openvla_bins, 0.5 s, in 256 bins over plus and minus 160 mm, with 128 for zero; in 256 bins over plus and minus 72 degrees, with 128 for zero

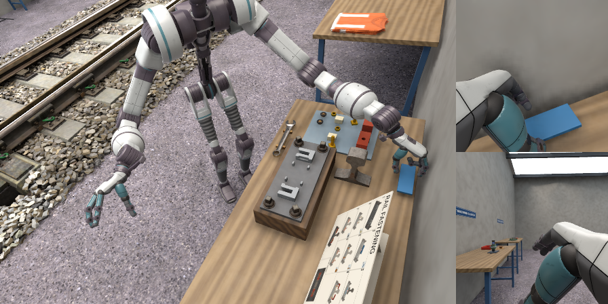R -411 236 1050, 25 96 -14, -70 8 -71, 119, tips 21 -14 152, 30 130 154, 6 130 155. L 761 81 1223, 13 85 51, -87 -15 47, 41, tips 22 -16 153, 21 -100 154, 9 -55 93. Base. Camera 1112, -17 -68 -71

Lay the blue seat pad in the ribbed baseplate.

128 128 128 128 128 128 255 128 128 128 128 128 128 128 128 128 129 146 138 127 129 129 88 128 128 128 128 128 128 128 128 128 128 128 128
